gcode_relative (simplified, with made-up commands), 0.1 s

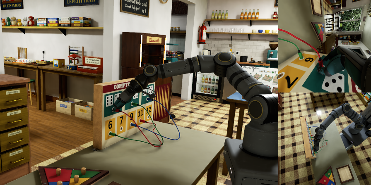R 639 -78 171, 60 -18 -78, 28 96 0, 10, tips 15 23 104, 13 53 105, 5 38 53. Base. Camera 344 947 457, 18 -96 -19, -98 -20 4

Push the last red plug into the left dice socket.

G91 G1 X-0.5 Y0.3 Z0.2 A0.0 B0.0 C0.0 S13.0
M100 (thumb) -1.4 1.2 0.0
M100 (middle) 0.0 -0.5 1.4
